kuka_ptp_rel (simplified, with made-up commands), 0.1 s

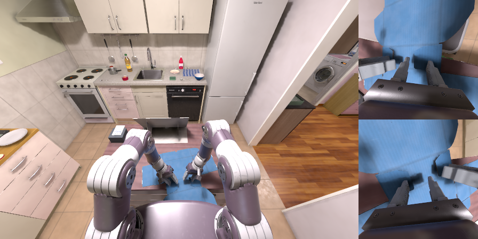R joints -7 48 34 94 59 28 -57, 332 -60 916, -25 37 -89, -5 92 40, 50. L joints -8 38 59 76 58 38 -50, 311 42 915, -30 -49 -82, -5 87 -49, 45. Torso joints 870. Base. Camera 26 5 1750, 72 -1 -69, -1 -100 0

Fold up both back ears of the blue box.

R: PTP_REL {A1 -0.02, A2 0.06, A3 -0.02, A4 -0.04, A5 0.00, A6 0.00, A7 0.02}
R: GRIP(50.2)
L: PTP_REL {A1 0.02, A2 0.06, A3 0.00, A4 -0.05, A5 -0.01, A6 0.01, A7 -0.01}
L: GRIP(45.1)
SET_base({forward -0.1, left -0.4, turn_left -0.02})
